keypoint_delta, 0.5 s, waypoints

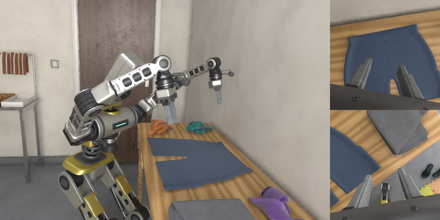R 39 259 899, 24 97 -8, -26 -1 -96, 50. L 318 267 1349, 25 97 -5, -23 1 -97, 50. Base. Camera 1363, 1 24 97, 100 -5 0

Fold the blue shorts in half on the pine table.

R525631538449505521485507516 L554630375539490504517492508 B500500500
